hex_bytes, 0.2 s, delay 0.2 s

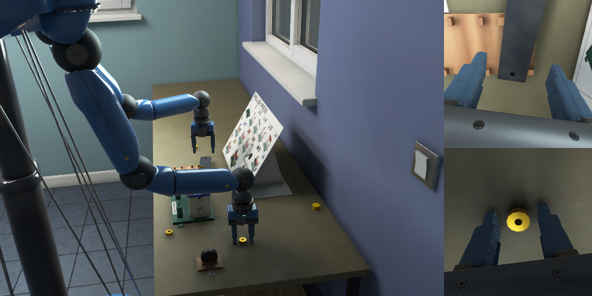R 41 853 1135, 0 100 0, -100 0 -7, 43. L -103 763 1647, 0 100 0, 100 0 -4, 69. Base. Camera 868, -1 42 91, 100 3 0

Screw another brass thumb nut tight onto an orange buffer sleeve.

7F97FA7FB800800800CB1800800800800800800452800800800
